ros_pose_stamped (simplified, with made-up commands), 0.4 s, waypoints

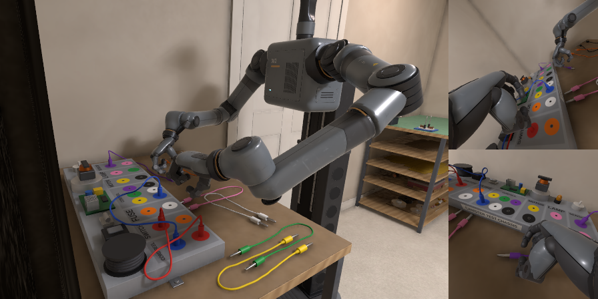R 549 -93 29, -19 39 -90, 97 20 -12, 9, tips 17 28 107, 25 64 109, 6 44 75, -13 40 67. L 597 280 136, 26 -43 -87, -44 75 -50, 9, tips 17 -28 107, 26 -64 109, 6 -44 75, -13 -40 67. Base. Camera 762 864 408, -40 -87 -28, -91 41 4
right_pose: {position: {x: 0.5491, y: -0.0926, z: 0.0288}, orientation: {x: -0.625, y: -0.749, z: -0.090, w: 0.201}}
right_gripper: {position: 0.0094}
right_thumb: {thumb_x: 0.0172, thumb_y: 0.0282, thumb_z: 0.1075}
right_index: {index_x: 0.0255, index_y: 0.0639, index_z: 0.1092}
right_middle: {middle_x: 0.0056, middle_y: 0.0442, middle_z: 0.0746}
right_ring: {ring_x: -0.0131, ring_y: 0.0405, ring_z: 0.0668}
left_pose: {position: {x: 0.5972, y: 0.2798, z: 0.1364}, orientation: {x: -0.253, y: 0.932, z: -0.249, w: 0.072}}
left_gripper: {position: 0.0094}
left_thumb: {thumb_x: 0.0174, thumb_y: -0.0282, thumb_z: 0.1070}
left_index: {index_x: 0.0255, index_y: -0.0643, index_z: 0.1089}
left_middle: {middle_x: 0.0056, middle_y: -0.0440, middle_z: 0.0751}
left_ring: {ring_x: -0.0131, ring_y: -0.0401, ring_z: 0.0666}
base: {forward: 0.0000, left: 0.0000, turn_left: 0.000}

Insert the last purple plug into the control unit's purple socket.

right_pose: {position: {x: 0.5467, y: -0.0849, z: -0.0054}, orientation: {x: -0.623, y: -0.751, z: -0.091, w: 0.201}}
right_gripper: {position: 0.0096}
right_thumb: {thumb_x: 0.0171, thumb_y: 0.0282, thumb_z: 0.1074}
right_index: {index_x: 0.0256, index_y: 0.0638, index_z: 0.1092}
right_middle: {middle_x: 0.0056, middle_y: 0.0441, middle_z: 0.0745}
right_ring: {ring_x: -0.0133, ring_y: 0.0410, ring_z: 0.0663}
left_pose: {position: {x: 0.5971, y: 0.2799, z: 0.1364}, orientation: {x: -0.253, y: 0.932, z: -0.249, w: 0.072}}
left_gripper: {position: 0.0099}
left_thumb: {thumb_x: 0.0173, thumb_y: -0.0283, thumb_z: 0.1070}
left_index: {index_x: 0.0256, index_y: -0.0649, index_z: 0.1089}
left_middle: {middle_x: 0.0056, middle_y: -0.0440, middle_z: 0.0750}
left_ring: {ring_x: -0.0132, ring_y: -0.0401, ring_z: 0.0669}
